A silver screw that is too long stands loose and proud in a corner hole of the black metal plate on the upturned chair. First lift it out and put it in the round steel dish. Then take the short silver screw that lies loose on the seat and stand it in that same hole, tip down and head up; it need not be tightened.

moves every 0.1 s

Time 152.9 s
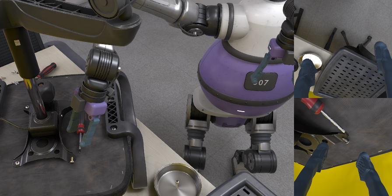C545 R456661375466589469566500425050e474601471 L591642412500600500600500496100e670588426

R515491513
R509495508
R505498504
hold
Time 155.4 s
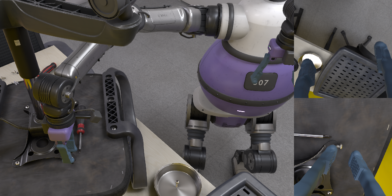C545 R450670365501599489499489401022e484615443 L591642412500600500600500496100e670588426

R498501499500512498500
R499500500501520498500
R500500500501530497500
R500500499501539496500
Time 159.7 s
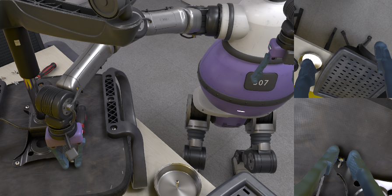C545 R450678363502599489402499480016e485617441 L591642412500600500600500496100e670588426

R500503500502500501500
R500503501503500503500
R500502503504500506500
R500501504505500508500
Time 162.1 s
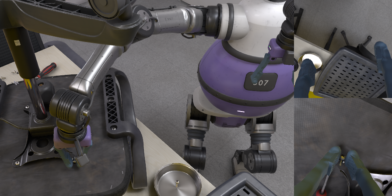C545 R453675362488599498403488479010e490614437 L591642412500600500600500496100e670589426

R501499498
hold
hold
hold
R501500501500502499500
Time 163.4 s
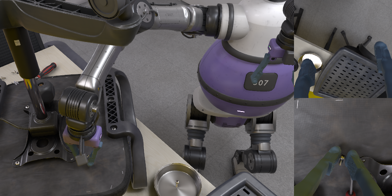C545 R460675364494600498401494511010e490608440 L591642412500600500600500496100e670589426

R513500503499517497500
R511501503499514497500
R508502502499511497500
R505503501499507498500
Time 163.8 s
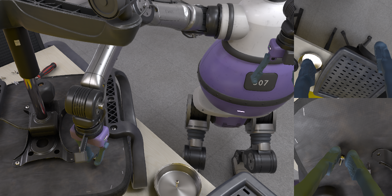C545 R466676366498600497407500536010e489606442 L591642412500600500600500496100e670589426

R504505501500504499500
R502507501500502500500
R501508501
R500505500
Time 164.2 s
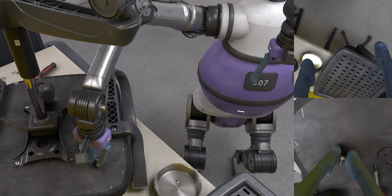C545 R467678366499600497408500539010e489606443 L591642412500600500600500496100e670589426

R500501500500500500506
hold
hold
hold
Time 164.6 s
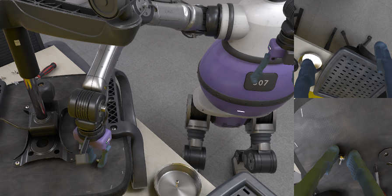C545 R467679366499600497408500539016e489606443 L591642412500600500600500496100e670589426

hold
hold
R500500500501500500500
R500501500503499499500
R500501500505499498500
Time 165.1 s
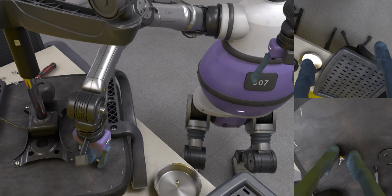C545 R467679366500600500408500539016e489607441 L591642412500600500600500496100e670589426

R500501501507499497500
R501501501506499497500
R501501501504499498500
R501501501502500499500
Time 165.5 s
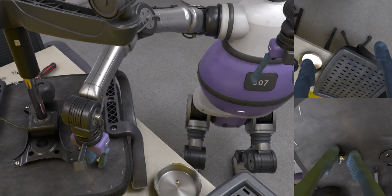C545 R467679366503600508407500537016e492611437 L591642412500600500600500496100e670589426

hold
R499501500
R499501500500500500491
hold
hold
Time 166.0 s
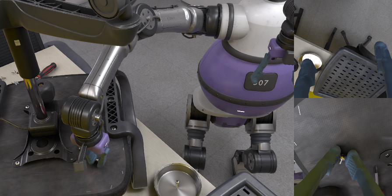C545 R467679366503600508407500538011e492612436 L591642412500600500600500496100e670589426

R500501500
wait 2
R500495500
R500489499
R500487497497502503500
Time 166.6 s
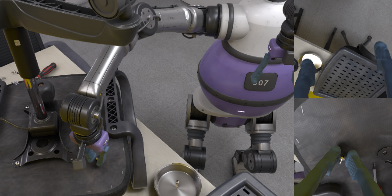C545 R467676366503600507408500538011e492611436 L591642412500600500600500496100e670589426

R500491496493504507500e494484515
R499494496490505510500e490481521
R499496496489506511500e490483522
R499497496489506511500e491486520
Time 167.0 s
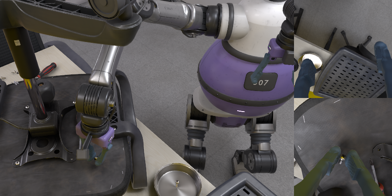C545 R466674364488599493412493546011e489604444 L591642412500600500600500496100e670588426

R499497495488506512500e493488518
R499497495488506512500e495490516
R499498495488506511500e496492513
R499498495489506511500e497493510
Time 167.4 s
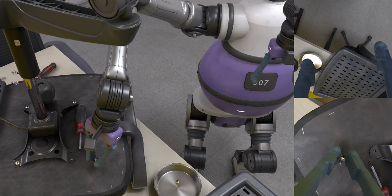C545 R466673363472594478417488555011e486599451 L591642412500600500600500496100e670588426

R499498496489507511500e499494507
R499497496488507512500e501495505
R499497495488506512500e502496503
R500497495488506512500e502498500
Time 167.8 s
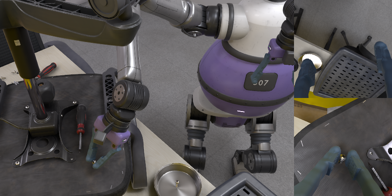C545 R466672360452580465426485566011e486597453 L591642412500600500600500496100e670589426

R499497496489506512500e501500498
R499497496489506511500e500502496
R499497496488507511500e499505495
R499497496488507512500e499508493
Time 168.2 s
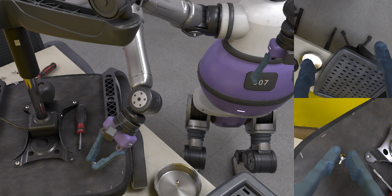C545 R466670359438566458434486574011e486598452 L591642412500600500600500496100e670588426

R498497496488506512500e499511492
R499497496488506512500e499512491
R499498497488506511500e499514489
R499498498489506511500e499515488
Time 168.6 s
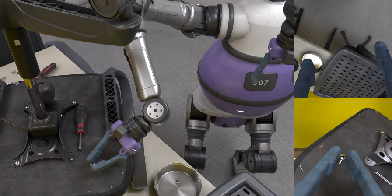C545 R465669357423544454445490583011e486603448 L591642412500600500600500496100e670588426

R499499498489506510500
R500503498492504508500
R501507497496502505500
R500511498498501502500
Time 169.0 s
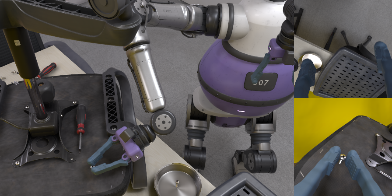C545 R465671356417531454450494587011e488607442 L591642412500600500600500496100e670588426

R500511500
R500507500
R500504500
hold
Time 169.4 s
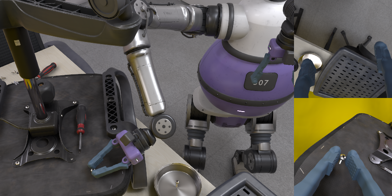C545 R465674356417531454450494587011e488609441 L591642412500600500600500496100e670588426

hold
hold
R500501500
R500503500
R500504500
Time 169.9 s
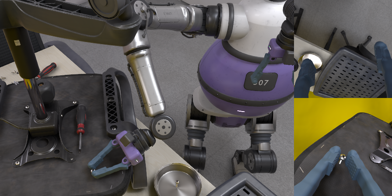C545 R465675356417531454450494587011e488609441 L591642412500600500600500496100e670588426

R500504500
hold
hold
R500500500500500500515
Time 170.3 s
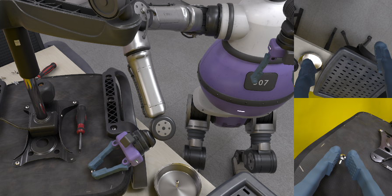C545 R465676356417531454450494587011e488610440 L591642412500600500600500496100e670588426

hold
hold
hold
hold
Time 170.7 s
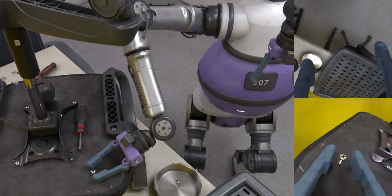C545 R465676356417531454450494587026e488610440 L591642412500600500600500496100e670588426

hold
hold
R505497502
R509493505501500499500
R508491504504497497500
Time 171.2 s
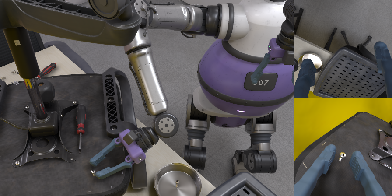C545 R468674357417532454450494586026e489608441 L591642412500600500600500496100e670588426

R503492501508495494500
R499495500511493492500
R497495499513492491500
R497495499513491491500
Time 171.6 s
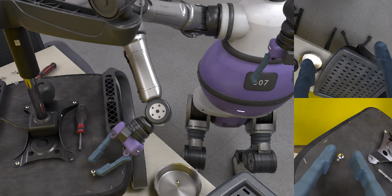C545 R467671357427550453439486578026e485605448 L591642412500600500600500496100e670588426

R497494498513491491500
R497495498513492490500
R497495499513492490500
R498495499512491491500
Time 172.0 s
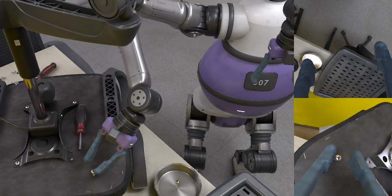C545 R466669357441568456428481566026e482603453 L591642412500600500600500496100e670588426

R498494499512491491500
R497494499513491491500
R497495500513491491500
R498495500512492491500
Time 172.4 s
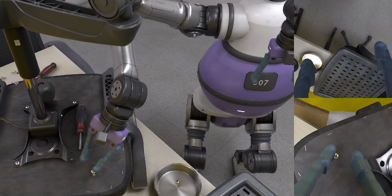C545 R465666356457583463417480552026e480604454 L591642412500600500600500496100e670588426

R498495499511493492500
R499497500508494494500
R500498500505495497500
R499499500505490502500
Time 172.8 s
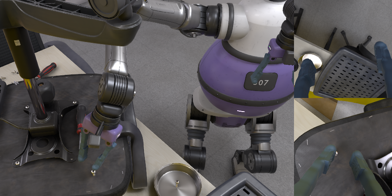C545 R465665356466589469412481543026e481605452 L591642412500600500600500496100e670588426

R500500500507482506500
R500500500511473509500
R500500500514465511500
R500500500515461513500e497505501
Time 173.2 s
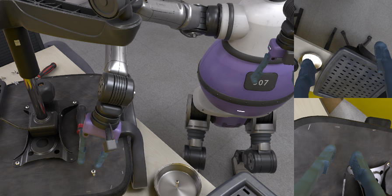C545 R465665356466589470407463495026e481606452 L591642412500600500600500496100e670588426

R499500500515460513500
R499501500515460513500
R500500500515460513500
R500500500516460513500
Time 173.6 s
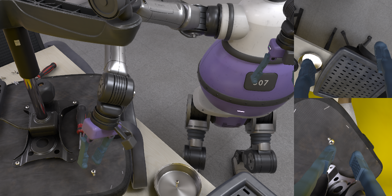C545 R465665356466589470438454436026e480607452 L591642412500600500600500496100e670589426

R500500500516460513500
R500500500515461513500
R500500500515461513500e497504501
R500500500516460513500
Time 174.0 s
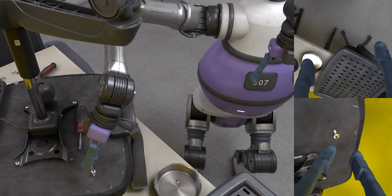C545 R465665356466589470488464408026e480608452 L591642412500600500600500496100e670588426

R500500500516460513500
R500499500515460513500
R500500500515462512500
R500500500512469510500
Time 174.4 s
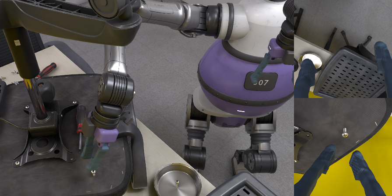C545 R465665356466589470554492416026e480608452 L591642412500600500600500496100e670588426

R500500500509477507500
R500500500505488504500
hold
hold
hold
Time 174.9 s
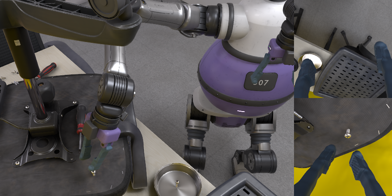C545 R465665356466589470566500425026e480608452 L591642412500600500600500496100e670588426

R500503500
R500508499e497507500
R501515499e497508499
R501520499
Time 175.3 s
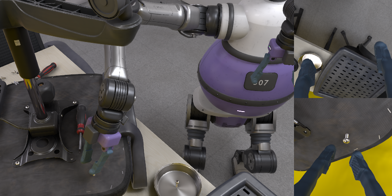C545 R465670356466589470566500425026e479610452 L591642412500600500600500496100e670588426

R501518499
R501515500
R500511500
R499507500
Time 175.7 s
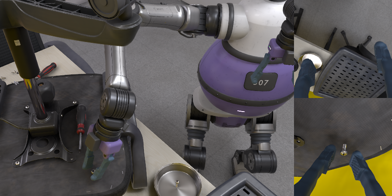C545 R465676356466589470566500425026e479612450 L591642412500600500600500496100e670588426

R500504500
hold
hold
R500500500500500500474
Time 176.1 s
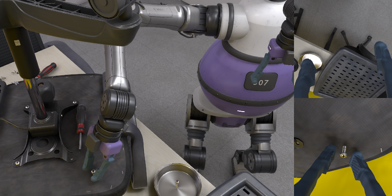C545 R465676356466589470566500425026e479612450 L591642412500600500600500496100e670588426

hold
hold
hold
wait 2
R500496500
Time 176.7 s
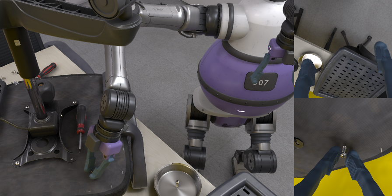C545 R465676356466589470566500425011e479612450 L591642412500600500600500496100e670588426

R499492500
R495487503
R488484508
R478489516
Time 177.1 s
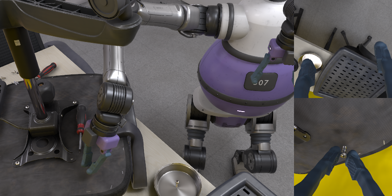C545 R463671357466589470566500425011e478610453 L591642412500600500600500496100e670588426

R471496521
R471501521
R475502518
R483504513500500500500
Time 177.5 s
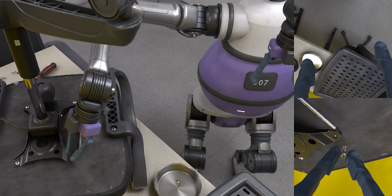C545 R450671365466589470566500425011e472613462 L591642412500600500600500496100e670588426

R489508508
R495509503e496507503
R499508500
R500504500
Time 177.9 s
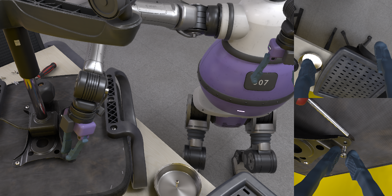C545 R448674367466589470566500425011e470615463 L591642412500600500600500496100e670588425

R500502500
hold
hold
hold
R500501500
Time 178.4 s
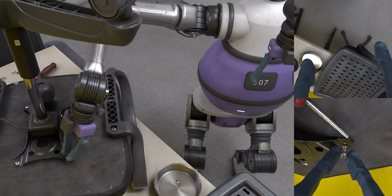C545 R448675367466589470566500425011e470615463 L591642412500600500600500496100e670588425

R500503500
R500504500
R500504500
R500503501
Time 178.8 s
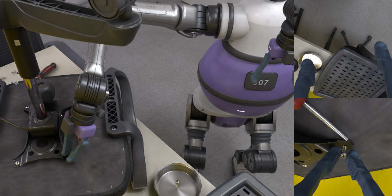C545 R448676367466589470566500425011e470616463 L591642412500600500600500496100e670588425

R500503501
hold
hold
hold
R500500500500500500511
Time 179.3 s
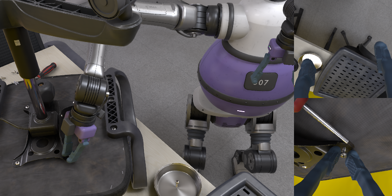C545 R448677368466589470566500425011e470616463 L591642412500600500600500496100e670588425

hold
hold
hold
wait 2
R500496499
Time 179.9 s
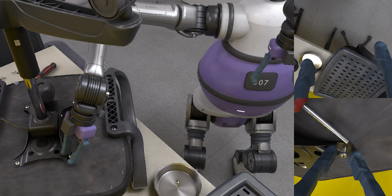C545 R448677368466589470566500425022e470616463 L591642412500600500600500496100e670588425

R501490500
R502480501
R505472504500500500528
R514472512
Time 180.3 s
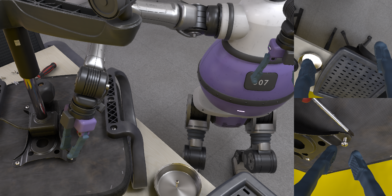C545 R449669368466589470566500425023e470613465 L591642412500600500600500496100e670588425

R523475520
R525480521
R522485518e495502517
R516491513
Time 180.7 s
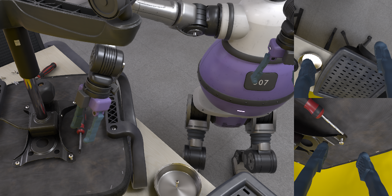C545 R458660377466589469566500425050e468612473 L591642412500600500600500496100e670588425

R510495508
R504497504
hold
R500500500
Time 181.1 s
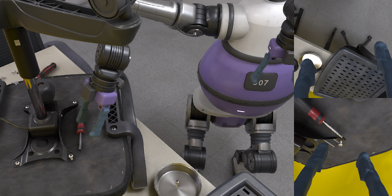C545 R461658379466589470566500425050e467612475 L591642412500600500600500496100e670589426

hold
hold
hold
hold
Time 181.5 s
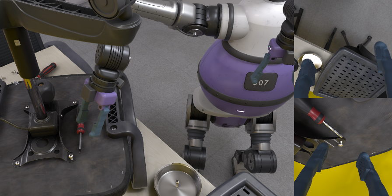C545 R461658379466589470566500425050e467612475 L591642412500600500600500496100e670589426

hold
hold
hold
hold
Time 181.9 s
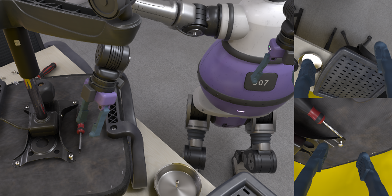C545 R461658379466589470566500425050e468612475 L591642412500600500600500496100e670589426

done
